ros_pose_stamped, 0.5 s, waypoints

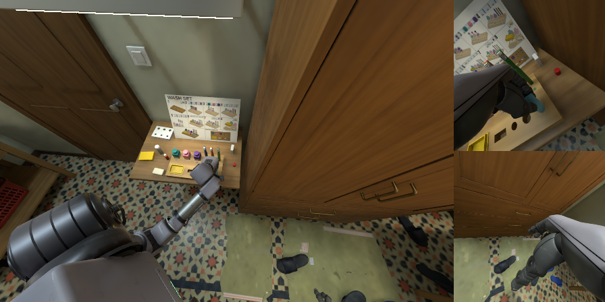R 270 -330 84, 0 0 -100, 100 0 0, 96, tips 15 -12 123, 26 105 124, 5 106 125, -16 106 122, -40 102 103. L 392 324 87, 2 -3 -100, -82 -58 0, 7, tips 14 -33 125, 21 -56 126, 5 -56 125, -12 -43 56, -28 -40 51. Base. Head 45 60. Camera 207 47 856, 35 36 -87, 71 -70 0
right_pose: {position: {x: 0.2700, y: -0.3298, z: 0.0835}, orientation: {x: -0.707, y: -0.707, z: -0.001, w: 0.000}}
right_gripper: {position: 0.0960}
right_thumb: {thumb_x: 0.0150, thumb_y: -0.0121, thumb_z: 0.1231}
right_index: {index_x: 0.0259, index_y: 0.1055, index_z: 0.1244}
right_middle: {middle_x: 0.0050, middle_y: 0.1064, middle_z: 0.1253}
right_ring: {ring_x: -0.0161, ring_y: 0.1062, ring_z: 0.1217}
right_little: {little_x: -0.0397, little_y: 0.1020, little_z: 0.1032}
left_pose: {position: {x: 0.3917, y: 0.3237, z: 0.0870}, orientation: {x: 0.888, y: -0.460, z: 0.015, w: 0.009}}
left_gripper: {position: 0.0075}
left_thumb: {thumb_x: 0.0139, thumb_y: -0.0332, thumb_z: 0.1252}
left_index: {index_x: 0.0212, index_y: -0.0556, index_z: 0.1257}
left_middle: {middle_x: 0.0050, middle_y: -0.0557, middle_z: 0.1252}
left_ring: {ring_x: -0.0118, ring_y: -0.0428, ring_z: 0.0558}
left_little: {little_x: -0.0278, little_y: -0.0402, little_z: 0.0505}
base: {forward: 0.0000, left: 0.0000, turn_left: 0.000}
head: {pan: 0.790, tilt: 1.046}

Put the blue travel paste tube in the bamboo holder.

right_pose: {position: {x: 0.2698, y: -0.3299, z: 0.0834}, orientation: {x: -0.707, y: -0.707, z: -0.001, w: 0.000}}
right_thumb: {thumb_x: 0.0150, thumb_y: -0.0120, thumb_z: 0.1231}
right_index: {index_x: 0.0259, index_y: 0.1054, index_z: 0.1244}
right_ring: {ring_x: -0.0161, ring_y: 0.1062, ring_z: 0.1218}
left_pose: {position: {x: 0.3909, y: 0.3237, z: 0.0858}, orientation: {x: 0.888, y: -0.460, z: 0.014, w: 0.009}}
left_gripper: {position: 0.0153}
left_thumb: {thumb_x: 0.0139, thumb_y: -0.0282, thumb_z: 0.1253}
left_index: {index_x: 0.0213, index_y: -0.0605, index_z: 0.1260}
left_middle: {middle_x: 0.0050, middle_y: -0.0601, middle_z: 0.1255}
left_ring: {ring_x: -0.0117, ring_y: -0.0429, ring_z: 0.0558}
left_little: {little_x: -0.0274, little_y: -0.0398, little_z: 0.0509}
